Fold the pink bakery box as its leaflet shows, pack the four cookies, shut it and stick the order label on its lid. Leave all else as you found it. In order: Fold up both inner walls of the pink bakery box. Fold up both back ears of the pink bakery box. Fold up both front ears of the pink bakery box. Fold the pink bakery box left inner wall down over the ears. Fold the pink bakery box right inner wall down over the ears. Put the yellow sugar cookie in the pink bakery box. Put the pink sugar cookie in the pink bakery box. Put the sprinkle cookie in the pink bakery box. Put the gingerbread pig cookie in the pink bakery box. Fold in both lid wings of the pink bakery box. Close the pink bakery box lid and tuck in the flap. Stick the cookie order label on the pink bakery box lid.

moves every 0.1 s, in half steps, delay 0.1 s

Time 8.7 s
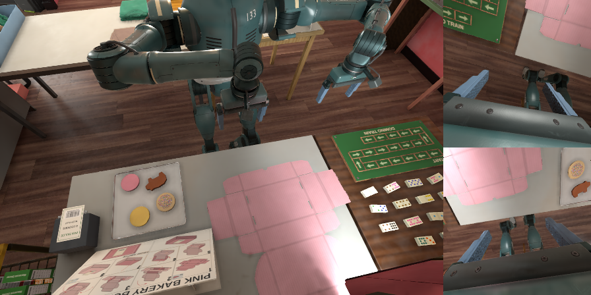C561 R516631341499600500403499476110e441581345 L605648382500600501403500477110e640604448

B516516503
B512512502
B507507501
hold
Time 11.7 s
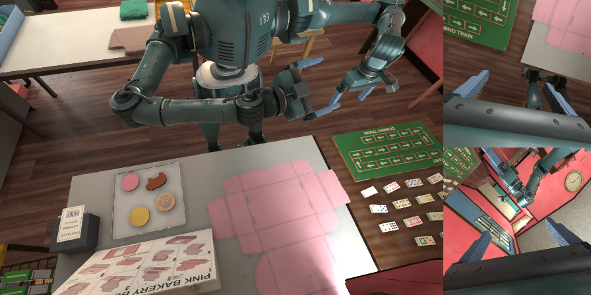C561 R566592337597489522477426563110e440606339 L612648379500600501403500476110e646604445

R493506351635552499500
R477542347637552500500
R464576354639552498500
R451612369641550498500
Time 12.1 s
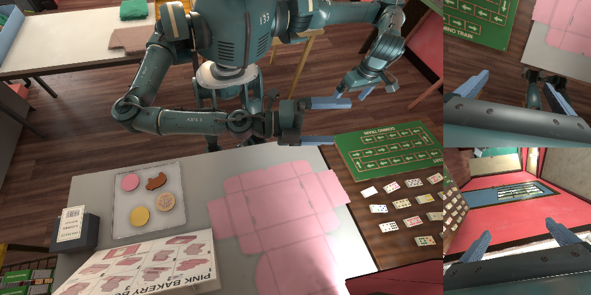C561 R560603305595492469483405473110e436616341 L612648379500600501403500476110e646604445

R443636393639550498500
R445644417637550498500e497544512
R461630440629546495500e517546508
R481610466619540492500e536544503
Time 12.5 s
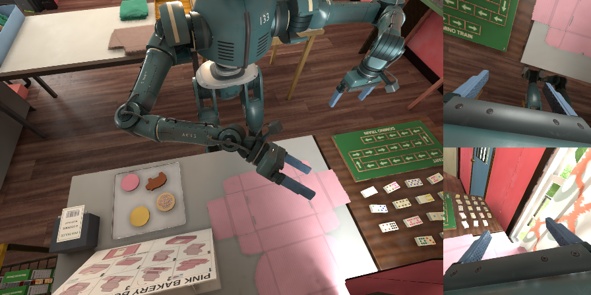C561 R550632289580532449458469415110e436626343 L612648379500600501403500476110e646604445

R477598486609538497500e532536503
R452588498590536510500e514520503
R424576502570534522500e494504503
R409562506556532527500e484496503
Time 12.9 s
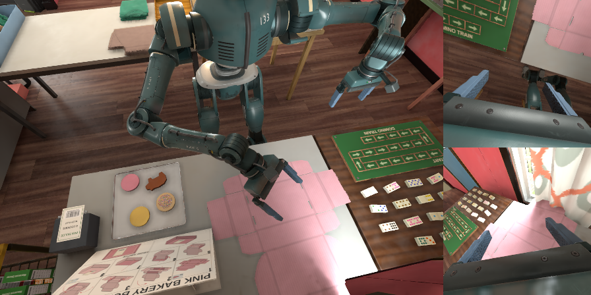C561 R538650289563567461435517426110e439631344 L612648379500600501403500476110e646604445

R405554512550530528500e482494502
R406546516544528530500e482492502
R410536522540526529500e482492502
R414526525538526527500e484492503
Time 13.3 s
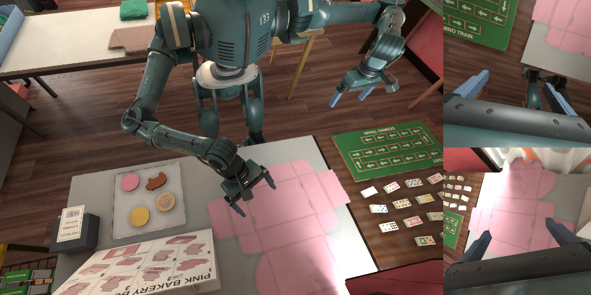C561 R520658293543587474419523446110e434629345 L612648379500600501403500476110e646604445

R421518527534524525500e486494503
R429512528530520523500e486494503
R436508527526518520500e488496503
R444504525523516518500e490496503
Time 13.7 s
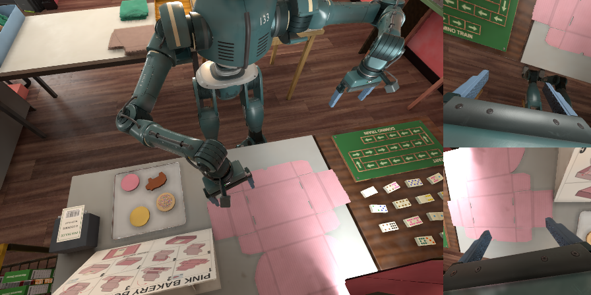C561 R504661299525596490408520465110e431628346 L612648379500600501403500476110e646604445

R452502524519514516500e492496501
R460500519517510513500e494496501
R469500513513508511500e496496500
R477500510509506509500e498498500
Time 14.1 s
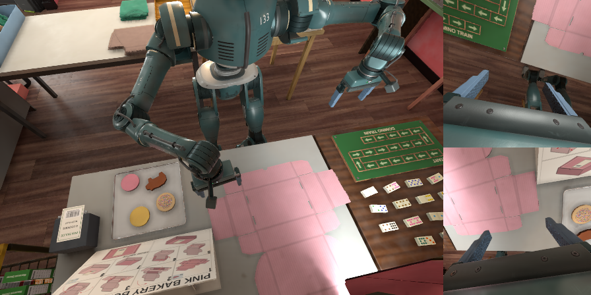C561 R496661303514599501404514476110e429628346 L612648379500600501403500476110e646604445

R485500507
R494498503502502502500
hold
hold
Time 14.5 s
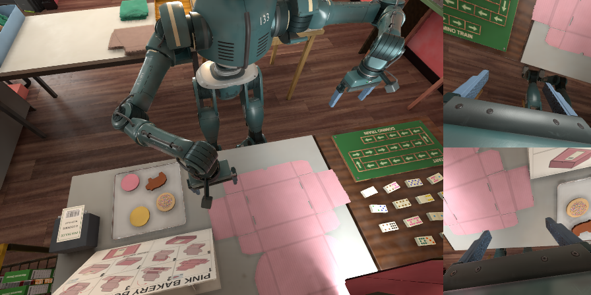C561 R493661304512599503403512478110e429628346 L612648379500600501403500476110e646604445

R502502498500498500460 L500502496500500500460
R498506496500498500460 L502512480500500502460
R497514490500500500460 L506526456500500502460
R494524481500500500460 L510544425498500504460
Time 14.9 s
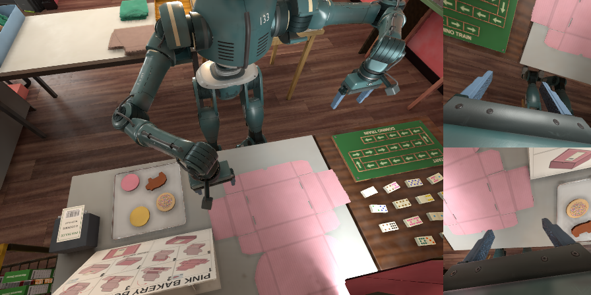C561 R493663303512599503403512477088e429628346 L613651375499600501403499476086e646605441

R490534475500500500460 L515558399497500506460
R487544467500500500461 L516566385497502506463
R485550463 L516570381497502506500
R485552461 L516572379497500506500e472526405
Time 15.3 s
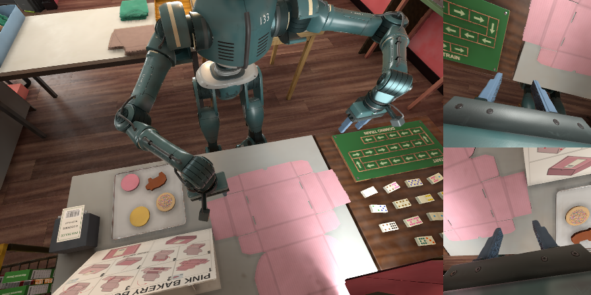C561 R490672296512599503403512477052e431630346 L615664351494600500403495477050e643610422

R485552461 L516570379496500506500e462526400
R487546465 L516566381496502506500e454530406
R488536473 L515564391496500506500e446530405
R492526479 L511550415496500504500
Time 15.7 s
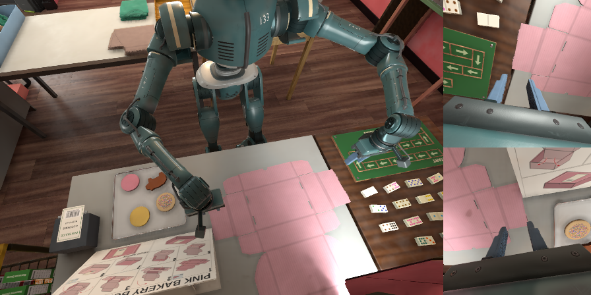C561 R487681289512599503403512477040e434632346 L618679326489599499403489477040e633617401

R493518485 L507532440496500502500
R497508494 L505516470498500502500
hold
hold
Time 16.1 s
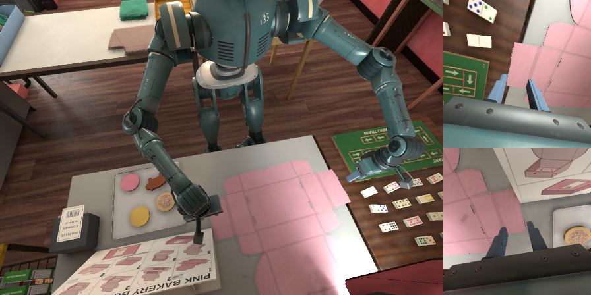C561 R487684287512599503403512477040e435632346 L619684318488599498403487478040e627619394

hold
R500518500 L500516500
R502538500 L500538502
R506562501 L500562504
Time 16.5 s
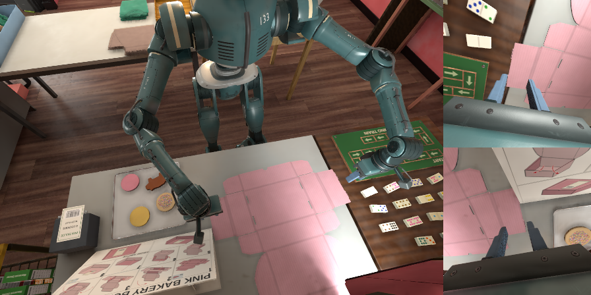C561 R487689287512599503403512477040e436634346 L619689319488599497403488477040e627621394

R506576501500498500500 L500574504500498500500
R506580501 L497578506
R504574498 L499574506
R506556501 L500556504
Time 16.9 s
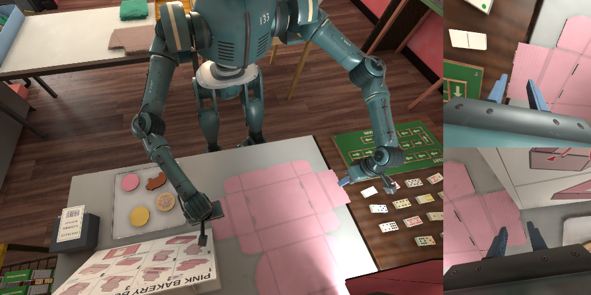C561 R488704287512599503404512476040e440640348 L619704320488599498404487477040e623628393

R504538500 L498538502
R500528500 L498528500
R500524500 L498524500
R502520500 L500520500
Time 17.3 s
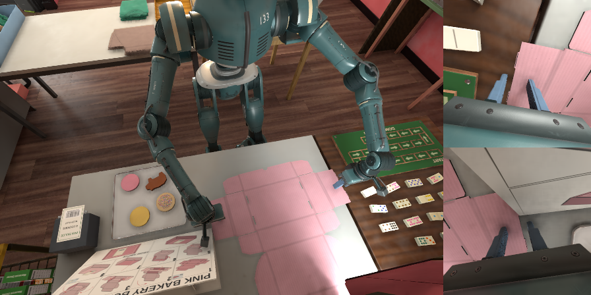C561 R488709287512599502404512476040e443641348 L619709320488599497404488477040e621631392

L500520500500500500500
hold
hold
R508516503 L492518497
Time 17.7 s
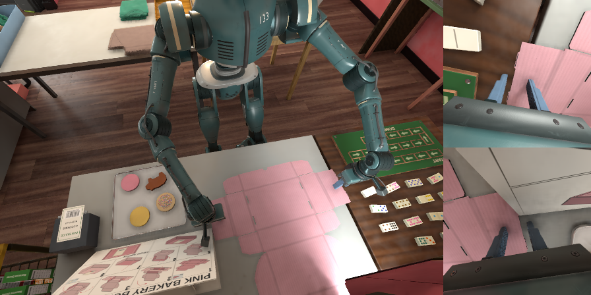C561 R488709287511599502403511476040e443641348 L619709320489599497403489476040e621631392

R516512505 L482516494
R526510506 L474514494e497502494
R533510509 L469514491e495500494
R529510509 L469514491
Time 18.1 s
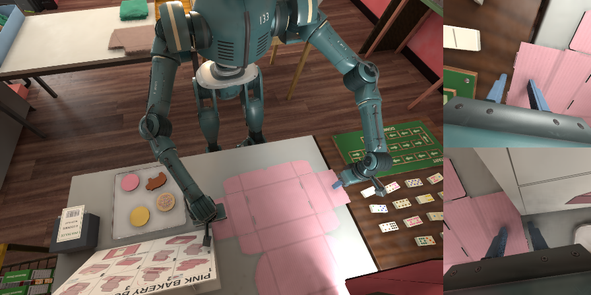C561 R491709288510600502403510477041e445642348 L618709320491600498403491476043e621630391

hold
hold
hold
hold
R514502503503498488500 L482506496497500514500
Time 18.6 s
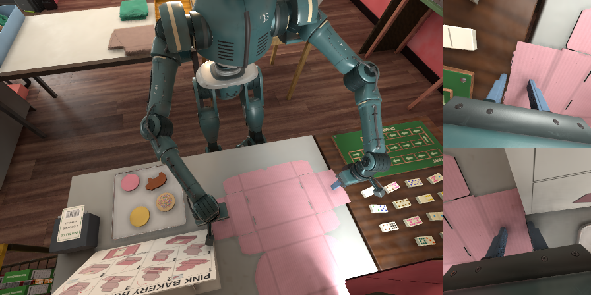C561 R491709288509600502403510476042e445642348 L617709319492600498403491476042e621630391

R514492503505498484500 L484496497494500518500
R508484503506500482500 L490488499494500520500
R508474503504500480500 L492480499494502522500
R512464503506500472500 L490466497494502528500
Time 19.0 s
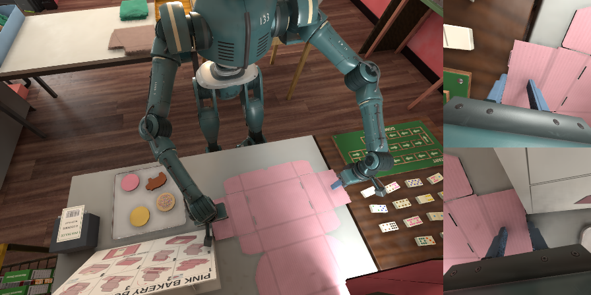C561 R492707288518598505405519476041e442642349 L616708319482598496405481476041e623630393

R518456504509500465500e474494504 L484458495491500533500
R524450506510500457500 L477450492488500541500
R531444511512498451500 L466448495486500549500
R524452526512500455500 L467454511488500547500
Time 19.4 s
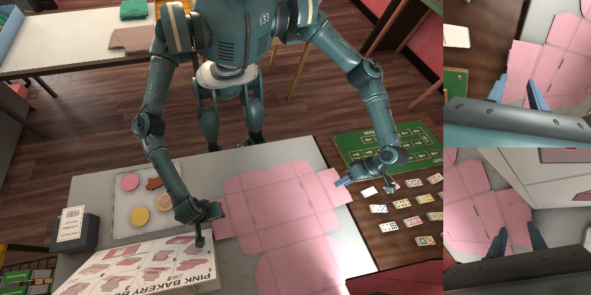C561 R495698289543590510413544478040e437642350 L613698318457590490413456479040e625631397

R522462544509500463500 L462462527491500539500
R521474556506500476500 L455472536494500524500
R521482560 L450482542e533498555
R523490562 L448490544e530492551
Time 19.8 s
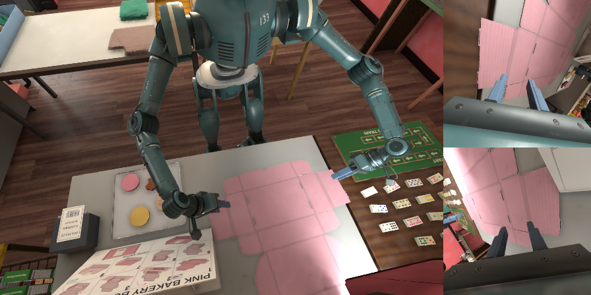C561 R501691299562577515426564481040e428647357 L604691324438577485425436481040e632633407

R523494560 L450494542
R519500554 L457498536
R516502544 L465500529
R510502525 L478502518
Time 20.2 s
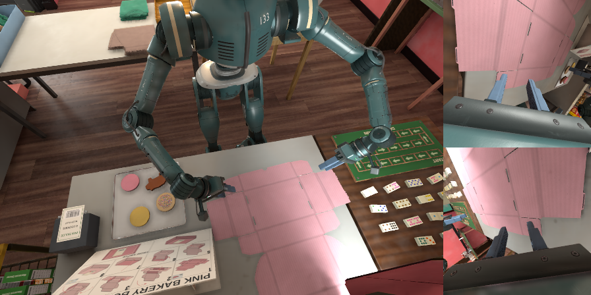C561 R505689311562577515426564481040e423649361 L594690333438577485425436481040e636632415

R503500508
hold
hold
R478502494 L522502506
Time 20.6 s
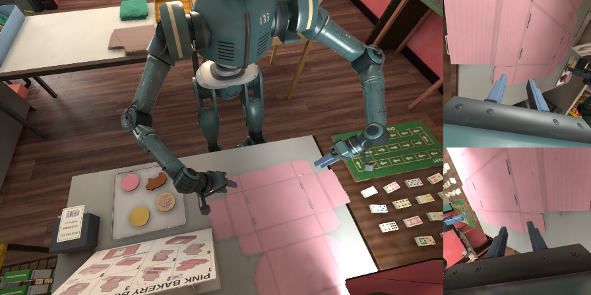C561 R506689313562577515426564482040e423649362 L592690335438577485425436481040e636632416

R457504488500500502500 L545504512500500498500
R435514482497500516500 L565514518503500486500
R430522478491500529500 L573522514507500470500
R449502464488500541500 L563502493512500459500
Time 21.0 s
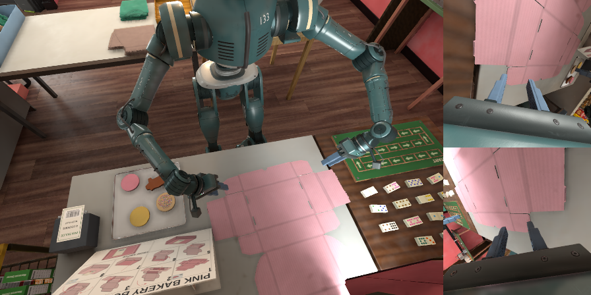C561 R494692310553584513419555480040e419646362 L605693338446583487419445480040e638630418

R482478448488500547500 L541478463514500453500
R524474430490500543500 L514474427512500457500e469472411
R557488419491500535500 L490488401507500464500e445482387
R575512422486502527500 L473510395501498470500e433494394
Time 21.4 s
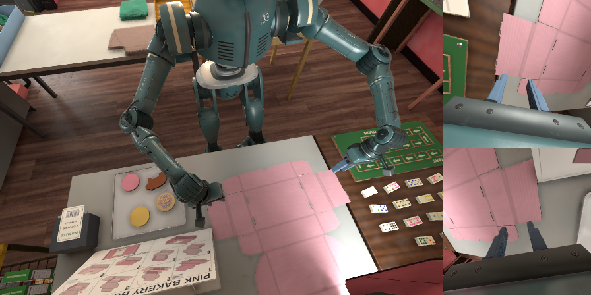C561 R499689293523597505406523476040e434639349 L608689320477597493406476477040e631625401

R578530436480502520500 L464528407494498473500
R561538463479502510500 L465538439488496479500
R543536486480504504500 L471538467483496485500
R522524498486502501500 L483526489
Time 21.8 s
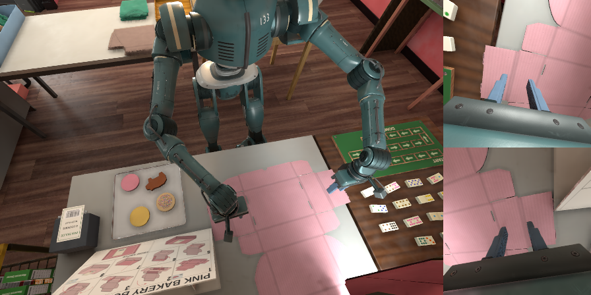C561 R509695286515599492404513476040e450639346 L602696309491599486404487476040e621627390

L492510497494500497500
L498502500498500500500
hold
hold
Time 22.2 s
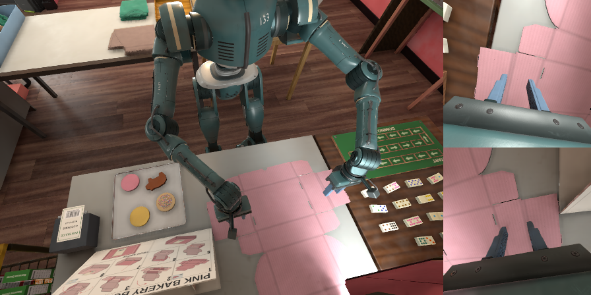C561 R510696286515598490404512475040e450640346 L601697309492598484404488476040e621628390

L500498500
Re494502497 Le502504500
Re492508495 Le504508500
Re494514496 Le506514501
R498498500e494518496 Le506516501
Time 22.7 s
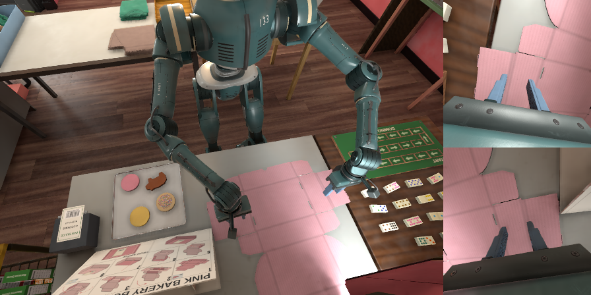C561 R510697286515598490404512475040e449641345 L601697309491598484404488476040e622629390

Re495520494 L500498500e508518501
Re495524494 Le508520501
Re497526494 Le508524501
Re497526494 Le506524501
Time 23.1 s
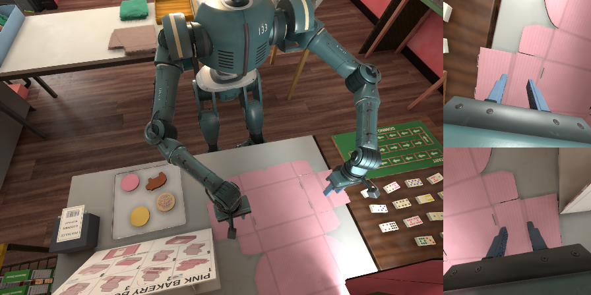C561 R510696286515598490404512475040e448647344 L601697309492598483404488476040e623634390

Re499524494 Le506524501
Re499524494 Le506522501
Re499522494 L500500500e504520500
R500500500e498518496 Le504518500
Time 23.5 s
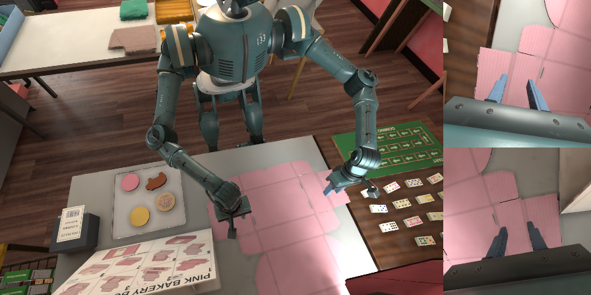C561 R510696286515598490404512476040e447652343 L601697309492598483404488476040e625639391

Re500516496 Le502516500
R500502500e500512496 L500502500e502512500
Re500508498 Le502508500
hold
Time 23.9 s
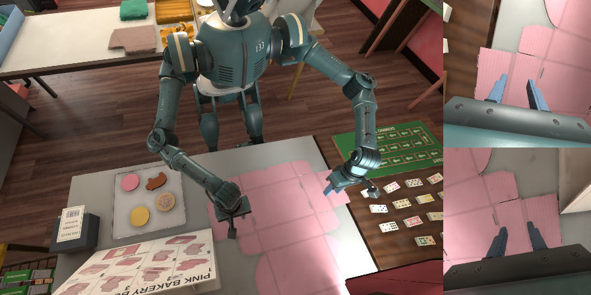C561 R510697286515598490404512476040e447654342 L601697309492598483404488476040e625641391

hold
hold
hold
R506502482500502500500 L504502480
R509502461 L508502458
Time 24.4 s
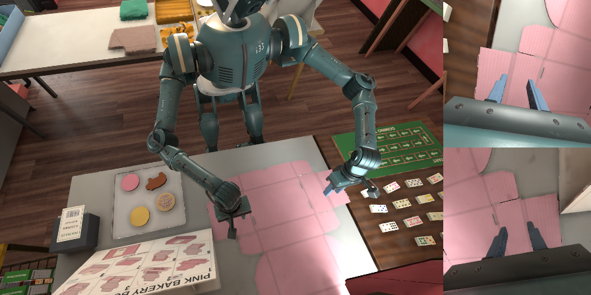C561 R510697286515598490404512476040e448654342 L601697309492598484404488476040e624642389

R515502443 L511502439
R518502433 L516500429
R518500433 L516500433
R513500445 L513500445
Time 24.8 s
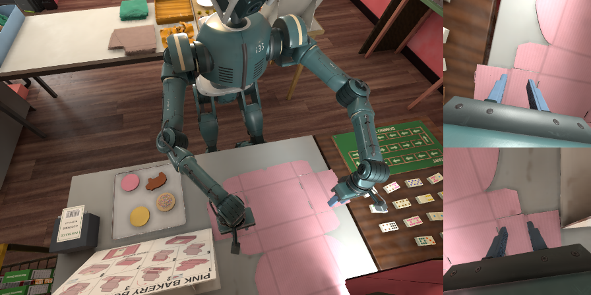C561 R514697271515598490404512476040e464647339 L604697294491598484404487476040e609640377

R509500461 L509500461
L504500480
hold
R500500498
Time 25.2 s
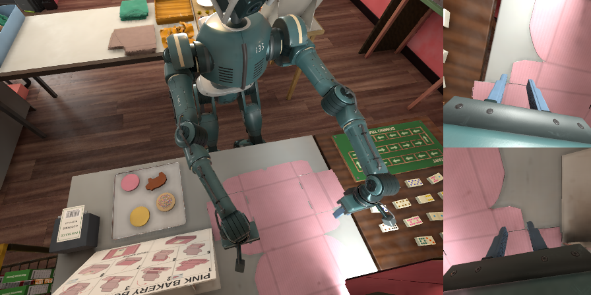C561 R515697266515598490404512476040e474641339 L605698288491598484404487476040e598638371

R500500498
hold
R500498500 L500498500
R500488500e494492499 L500488500e496486498
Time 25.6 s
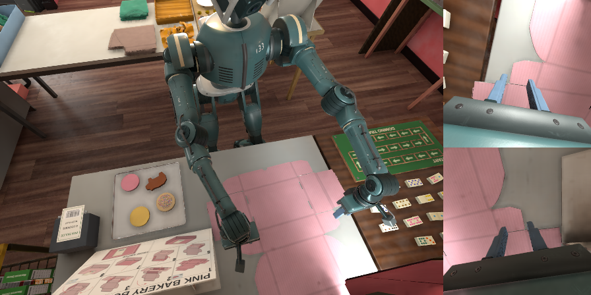C561 R515697266515598490404512476040e474641339 L605697288492598484404488476040e599638372

R500472500e496474500 L500472500e496470498
R500458500e498460500 L500456500e498458500
R500448500e496454500 L500448500e502454500
R500454500e496460500 L502454500e502458500
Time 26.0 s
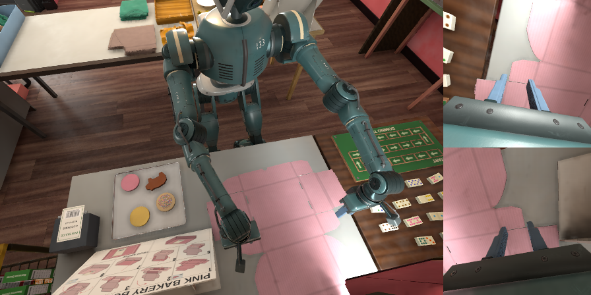C561 R515690266515598489404512476040e473633339 L605690288491598484404488476040e599630371

R500462500e498464500 L500464500e500464500
R500470500e500468500 L500470502e500468500
R498470500e500468500 L500468500e500468500
R500466502e500468500 L500466500e500466500
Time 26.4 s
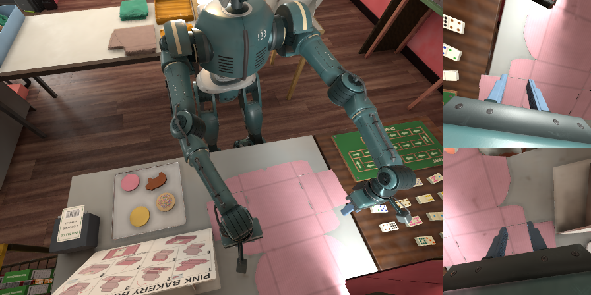C561 R515680266515598489404512476040e473626339 L606681288492598484404488476040e599622371

R500472500e502468502 L498474500e496468500
Re502478502 L500488500e494478497
L500498500e496494498
hold
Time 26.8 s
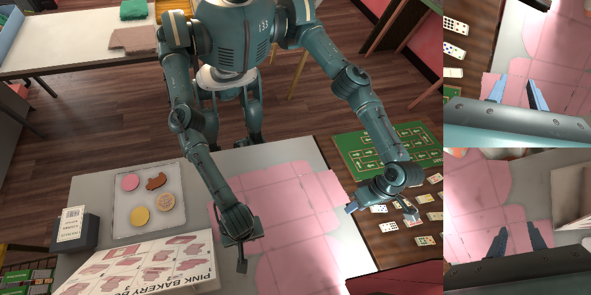C561 R515677266515598490404512476040e474621339 L606677288492598484404488476040e598618371

hold
hold
R493506513502498502500 L501506516502502500500
R481514531506498503500 L501514536506502501500
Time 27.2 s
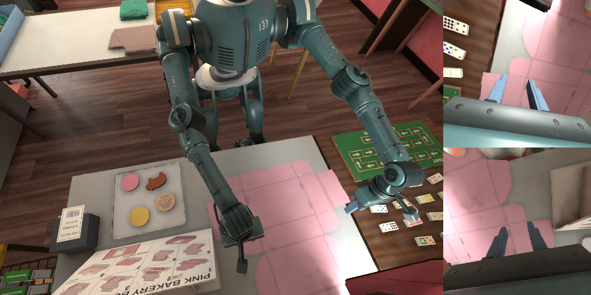C561 R515677266515598490404512476040e472622339 L605677288491598484404488477040e601619373

R467526553510498503500 L501526564512500503500
R456534570514498503500 L499532582514502505500
R442544573514498503500 L512540591514502505500e577524565
R432548562512498503500 L526546591512502503500e567518562
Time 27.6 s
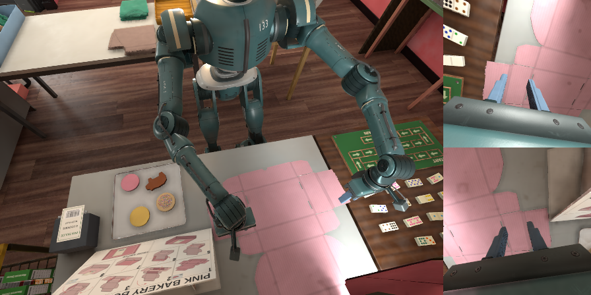C561 R507683279513599497404512476040e453634341 L606683303490599492403488477040e618624384

R424548540508500503500 L546548576508500503500
R422544519504500500500 L557544557504500502500
R437534507 L551532536
R457522504 L534522523
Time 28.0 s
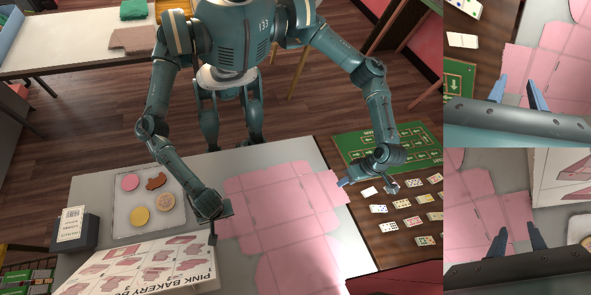C561 R490694287512599502404512476040e438640346 L617694319488599497404488476040e627628395

R480510502 L517512511
L508504503
R498500498
hold
